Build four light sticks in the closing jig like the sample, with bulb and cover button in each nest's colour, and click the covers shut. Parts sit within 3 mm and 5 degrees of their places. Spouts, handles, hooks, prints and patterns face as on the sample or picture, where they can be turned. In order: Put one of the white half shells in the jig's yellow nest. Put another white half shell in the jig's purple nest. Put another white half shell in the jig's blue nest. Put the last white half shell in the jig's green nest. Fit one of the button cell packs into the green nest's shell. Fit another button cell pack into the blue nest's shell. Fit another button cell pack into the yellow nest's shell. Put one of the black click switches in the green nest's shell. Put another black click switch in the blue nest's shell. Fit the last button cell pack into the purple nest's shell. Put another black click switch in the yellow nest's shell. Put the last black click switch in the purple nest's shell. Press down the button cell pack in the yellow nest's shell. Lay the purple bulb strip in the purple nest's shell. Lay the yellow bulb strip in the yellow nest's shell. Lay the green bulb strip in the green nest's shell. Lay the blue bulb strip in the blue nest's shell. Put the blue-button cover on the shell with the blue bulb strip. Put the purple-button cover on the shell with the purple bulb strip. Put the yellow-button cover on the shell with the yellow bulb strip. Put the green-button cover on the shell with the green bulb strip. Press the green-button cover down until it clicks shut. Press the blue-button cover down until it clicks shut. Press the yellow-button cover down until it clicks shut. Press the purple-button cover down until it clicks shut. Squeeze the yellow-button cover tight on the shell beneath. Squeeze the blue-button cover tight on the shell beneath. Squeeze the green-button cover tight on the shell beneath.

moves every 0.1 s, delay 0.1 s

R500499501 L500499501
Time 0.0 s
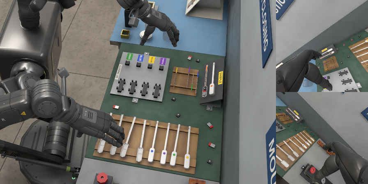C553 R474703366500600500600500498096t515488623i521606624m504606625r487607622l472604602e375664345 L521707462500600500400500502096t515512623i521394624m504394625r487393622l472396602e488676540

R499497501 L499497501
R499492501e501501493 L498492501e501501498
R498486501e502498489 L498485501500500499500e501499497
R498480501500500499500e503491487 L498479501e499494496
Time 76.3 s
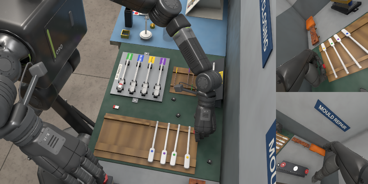C553 R469654320500600500593500464096t515488623i521606624m504606625r487607622l472604602e372628318 L555767405501600507514492599003t518467606i518442608m507456568r490458560l479460554e526689486

L453494542508529498500i501504498
L452498543507529498500t500498499i501505498m500499499e500490532
L452499544505529498500t500497499m500499498r500500499l500499499e499490531
Re499497502 L452499545503529499500r500499498
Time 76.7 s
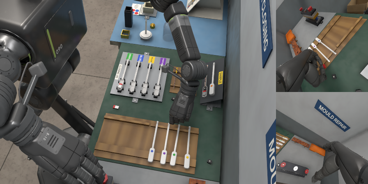C553 R469654320500600500593500464096t515488623i521606624m504606625r487607622l472604602e372628318 L537764421510598516550481585003t518467606i519442608m507456568r490458560l479460554e528684500

L452500545501529500500m500500498l500499498
L452501545500529502500
L453502545499529503500
L456504543498529505500
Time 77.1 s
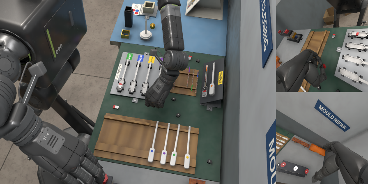C553 R469653320500600500593500464096t515488623i521606624m504606625r487607622l472604602e372627318 L519764439516598512578480559003t518467607i518442608m507456565r490458558l478459552e526681514

L458506542497529507500e490499523
L462508537497528509500e492500516
L469508532498527509500
L477508524499524509500
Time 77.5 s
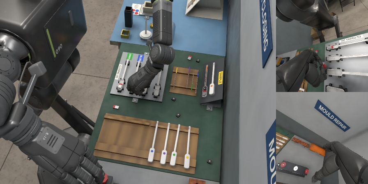C553 R469653320500600500593500464096t515488623i521606624m504606625r487607622l472604602e372627318 L502767454510599502596490525003t518467607i518442608m507456565r490458558l478459552e521681523

L483507518499519508500t499499499
L490505510500513506500i500504498m500500501r500501501l501501501
L495503506500507503500m500500502l501501502
L499501502500503501500r500501502
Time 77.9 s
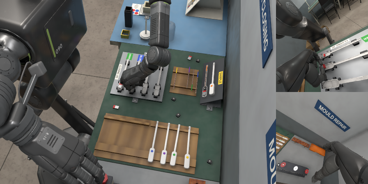C553 R469653320500600500593500464096t515488623i521606624m504606625r487607622l472604602e372627318 L496769460501600500600499502004t518467607i518442608m507456565r490458558l478459552e520683524

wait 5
L501500500
hold
hold
hold
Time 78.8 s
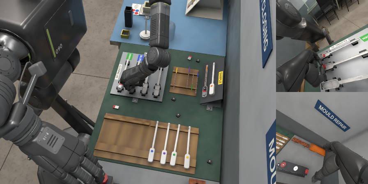C553 R469653320500600500593500464096t515488623i521606624m504606625r487607622l472604602e372627318 L495770461500600500600500499003t517467607i518442608m507456567r490459560l479460554e521683523

L500500500501502500500
L500501500503504500500
L501502500505508500500
L501504501507510500500
L501504500506509500500
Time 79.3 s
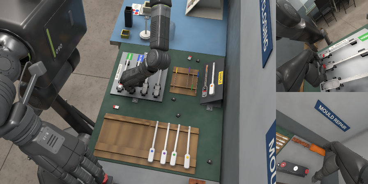C553 R469653320500600500593500464096t515488623i521606624m504606625r487607622l472604602e372627318 L495770461500600503600500494003t517467607i518442608m507456567r490459560l479460554e522684520

L501503500504506500500
L501502501
L500502502i501502499m500500501
Lt500499500i500501500
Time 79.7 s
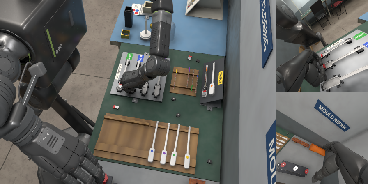C553 R469653320500600500593500464096t515488623i521606624m504606625r487607622l472604602e372627318 L496772461501600509599500485003t517467607i518442608m507456567r490459560l479460554e523685514

L500501501t500501500i500499500m500500499
Lt500502500m500500499
Lt500503500i499497500
Lt500504500i499494500m500500502r500500501l500500501
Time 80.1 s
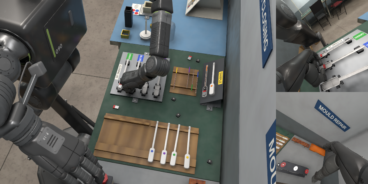C553 R469653320500600500593500464096t515488623i521606624m504606625r487607622l472604602e372627318 L495772461501600509599500485005t517468607i518442608m507456567r490459560l479460554e523686514

Li499494500m500501504r500501503l500500502
Lt500501499m499501505r500501504
Li500498499m499500505r500501503l500500502
Lt500499500r500500502
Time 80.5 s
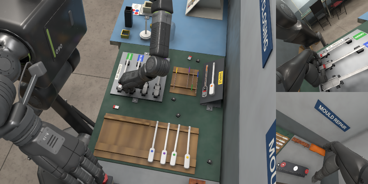C553 R469653320500600500593500464096t515488623i521606624m504606625r487607622l472604602e372627318 L495772461501600509599500485011t517472607i517436608m507457570r491460563l479460556e523686514

Lr500500502l500500502
Lm500500501
hold
Ll500501501
L501498500499501500500t500495500i500505500l500501501
L502494500
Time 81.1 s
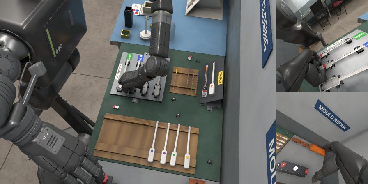C553 R469653320500600500593500464096t515488623i521606624m504606625r487607622l472604602e372627318 L495772461501600509599500485011t517471607i518435608m506457574r491460566l478460558e523686514

L504493499497502500500
L506496499494502501500i501505500
L506499499493503501500i501505500
L505500499495502501500t500499500
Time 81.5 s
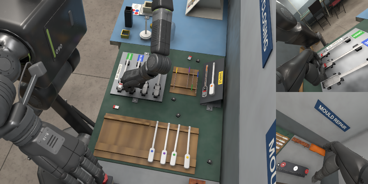C553 R469653320500600500593500464096t515488623i521606624m504606625r487607622l472604602e372627318 L497770460501600505598500482003t517466607i518439608m506457574r491460566l478461559e523685516

L503501499497501501500t500498500i500502500
L502503500t500497500
L500504501t500500499i500502499
L500505501t501495496i501507496m500500498r499500498l501500499
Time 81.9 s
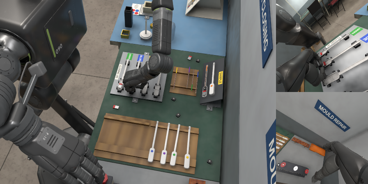C553 R469653320500600500593500464096t515488623i521606624m504606625r487607622l472604602e372627318 L498771460500600500598500481000t517464607i519443608m506457574r491460566l478461559e523685517

L500506501t500500499i500501500m500500501r499500500l501500500e502500496
L501507500t501495498i501504499m500500499r500500499l500500499e502500496
L501506500t501491496i501507497m500500497r500500497l500500498e501501497
L502505501t501489495i501508496e499503498
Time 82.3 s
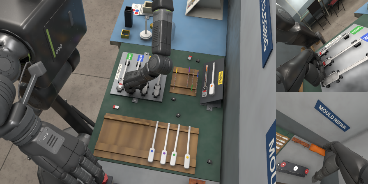C553 R469653320500600500593500464096t515488623i521606624m504606625r487607622l472604602e372627318 L497773460500600500598500481000t518462605i520447605m506457573r490460565l479461559e523685516

L502505501t500502502i499494504m500500502r500500502l500500502
Lt499503503i498493505r500500502l500500502
Li496492505r500500502
Li497492506r500500501l501500501
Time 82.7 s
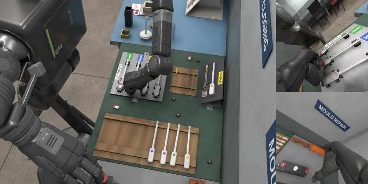C553 R469653320500600500593500464096t515488623i521606624m504606625r487607622l472604602e372627318 L498773460500600500598501481000t518462606i520448604m506457573r490460565l478461559e523685516

Li497492506
Li497492507
Li496491508
L500502500
L500500500t500502500i496487508
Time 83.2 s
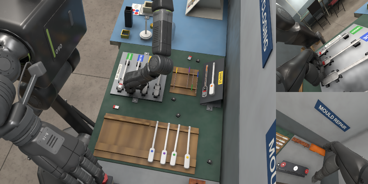C553 R469653320500600500593500464096t515488623i521606624m504606625r487607622l472604602e372627318 L498773460499600500598501481000t517462607i519446605m506457574r490460566l479461560e523685516

L499498500t500508501i495480506
L499498501t500509500i495478503
L497499502i495482502
L495499503i498493499
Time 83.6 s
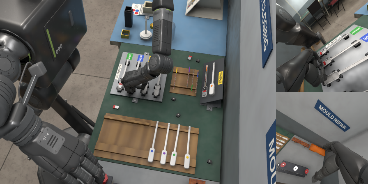C553 R469653320500600500593500464096t515488623i521606624m504606625r487607622l472604602e372627318 L498772459500600500598500480010t517469607i517431611m506457574r490460566l479461560e523684516

L494499503i501507497
L495499503i502511497
L497501502i501509498
L499502501i500503499
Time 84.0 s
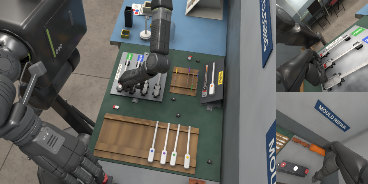C553 R469653320500600500593500464096t515488623i521606624m504606625r487607622l472604602e372627318 L496772460500600500598500480013t517472607i517431609m506457574r490460566l479461560e523685517

L500503500t500499500i501506500
L500503500
Lt500498500i501505500
Lt500497500i500506500
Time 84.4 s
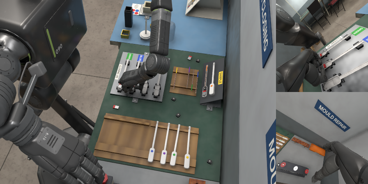C553 R469653320500600500593500464096t515488623i521606624m504606625r487607622l472604602e372627318 L495773460500600500598500480009t517471607i518437608m506457574r490460566l479461560e522685517

L501500501t500497500i500506500
Lt500497500i500506500
Lt500497499i500501499
Lt501500499i501503498l500500499
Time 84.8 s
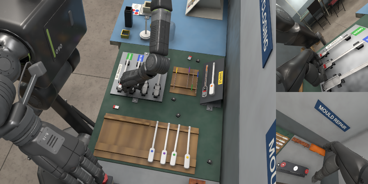C553 R469653320500600500593500464096t515488623i521606624m504606625r487607622l472604602e372627318 L495773460500600500598500480004t517468607i518441609m506457574r490460566l479461560e522685517

Lt501498498i501505497m500500497r500500497l500500498
Lt501497498i501506498l500500497
Lm500500497r500500497
L501499501499500500500m500500497r500500497l501499497
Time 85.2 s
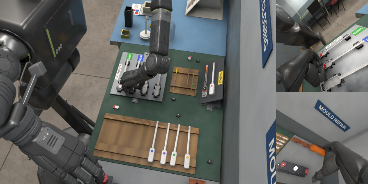C553 R469653320500600500593500464096t515488623i521606624m504606625r487607622l472604602e372627318 L495773460500600500598500480003t518467606i518442608m506457571r490460563l479461557e522685517

L501499501497500500500t500497498i501505497m500500497r500500497
L501498501495500501500m500500497r500500497l501499498
L501496501495500501500m500500497r500499497l500500498
L501496501496500501500
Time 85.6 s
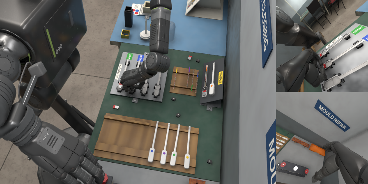C553 R469653320500600500593500464096t515488623i521606624m504606625r487607622l472604602e372627318 L495772460499600496598500480003t518467607i519442609m506457568r490460560l479460555e522685519

L500497501497500501500
L500498500m500499498r500499499l500499499
L500499500
hold
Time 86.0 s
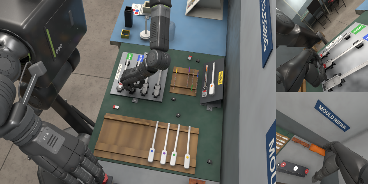C553 R469653320500600500593500464096t515488623i521606624m504606625r487607622l472604602e372627318 L495771460498600492598500480003t518467607i519442609m506456565r490459558l479460553e521684521

Lr499499499
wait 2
L500501501
L500502501
L501503500
L501503500i501504498
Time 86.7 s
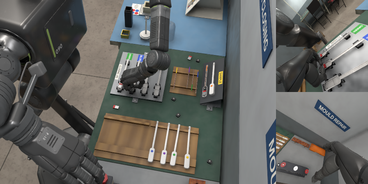C553 R469653320500600500593500464096t515488623i521606624m504606625r487607622l472604602e372627318 L495772460498600492598500480003t518467607i519442609m506456565r490458557l478459553e521684521

Lt500499499i500502499
Lt500501500i500499500
L500500500t500502500
Lt500503500i500498500
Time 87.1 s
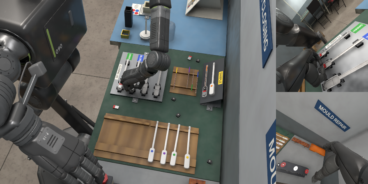C553 R469653320500600500593500464096t515488623i521606624m504606625r487607622l472604602e372627318 L495773460498600492598500480003t518467607i518442609m506456565r490458557l478459553e521685521

Lt500504500i499496500m500500501
L501500501t500504500i499492500m500500502r500501502l500501501
Lt500502500m500501505r500501504l500501504
Li500497500m500500506
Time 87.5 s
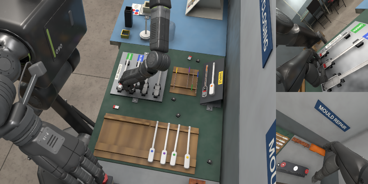C553 R469653320500600500593500464096t515488623i521606624m504606625r487607622l472604602e372627318 L495773460498600492598500480011t518472607i518436608m506456566r490459558l478460553e521685520

Lt500499500m500500506
Lm500500504r500500502l500500502
Lm500500503r500500502
L500499500r500500502l501500502
L500497500m500500501r500500502
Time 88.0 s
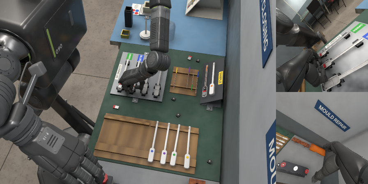C553 R469653320500600500593500464096t515488623i521606624m504606625r487607622l472604602e372627318 L495773460498600492598500480011t518472607i518435608m506456573r490459563l478460557e521685521

L500494500r500500502
L500491499500497499500r500500502l500501501
L498489497500493497500t499501500i499499500
L492491491501481493500r500501501
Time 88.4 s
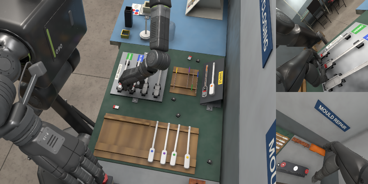C553 R469653320500600500593500464096t515488623i521606624m504606625r487607622l472604602e372627318 L495771460498600492598500481011t518471607i518435608m506456574r490459565l479460559e521684521

L486495484502469489500
L481498477503459489500l501500500
L479498472503455491500i500500499e489517504
L479499471503452496500e485524504
